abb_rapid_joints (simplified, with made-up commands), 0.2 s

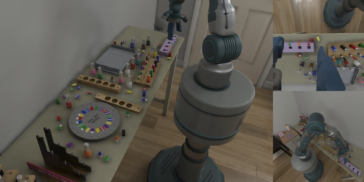R joints 32 26 120 0 34 -32, 420 -244 958, 0 0 -100, 0 100 0, 90. Torso joints 221. Base. Camera -248 969 1672, 46 -61 -64, -78 -63 5
MoveAbsJ [32.1,26.0,119.6,0.1,34.3,-32.2], v10, fine, tool0;
g_MoveTo 90.0;
Set_torso [221.0];
Set_base [0.0,0.0,0.0];

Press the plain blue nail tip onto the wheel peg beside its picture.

MoveAbsJ [32.0,25.3,119.6,0.1,35.1,-32.1], v150, fine, tool0;
Set_torso [196.0];
